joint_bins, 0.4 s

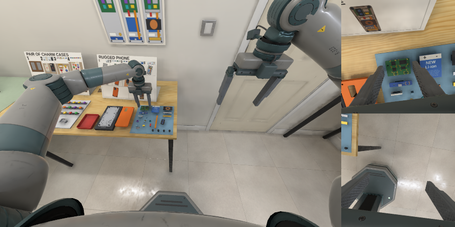R joints 91 46 -59 123 -71 115 -98, 467 -235 1088, 0 0 -100, 0 -100 0, 128. L joints 84 34 -91 85 -95 85 -128, 680 210 837, -1 1 -100, 1 -100 -1, 65. Torso joints 657. Base. Camera 135 4 1380, 66 3 -75, 5 -100 0

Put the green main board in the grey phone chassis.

128 128 128 128 128 128 128 255 127 128 128 127 128 127 127 129 128 128 128 128
